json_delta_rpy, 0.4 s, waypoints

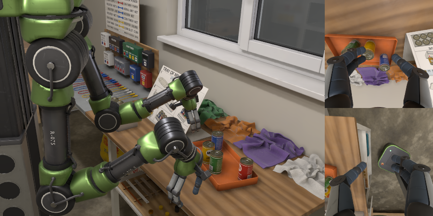R 398 -218 994, 0 0 -100, -85 -53 0, 57, tips 0 -38 146, 12 36 146, -12 36 146. L 531 261 972, 18 2 -98, -10 100 0, 58, tips 0 38 145, 12 -37 146, -12 -37 146. Base. Camera 192 -1001 1638, 15 90 -41, 99 -16 1

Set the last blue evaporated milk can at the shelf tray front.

{"right": {"position": {"x": -0.1, "y": 0.1, "z": 0.0}, "thumb": {"thumb_x": 0.0, "thumb_y": -0.2, "thumb_z": 0.0}, "index": {"index_x": 0.0, "index_y": 0.3, "index_z": 0.0}, "middle": {"middle_x": 0.0, "middle_y": 0.3, "middle_z": 0.0}}, "left": {"position": {"x": 139.5, "y": 52.7, "z": -23.9}, "rotation": {"roll": -5.4, "pitch": -1.2, "yaw": 29.7}, "grip": 0.47, "thumb": {"thumb_x": 0.0, "thumb_y": -0.5, "thumb_z": 0.0}, "index": {"index_x": 0.0, "index_y": 0.4, "index_z": 0.1}, "middle": {"middle_x": 0.0, "middle_y": -0.4, "middle_z": 0.0}}, "base": {"forward": -0.1, "left": 0.2, "turn_left": 0.0}}
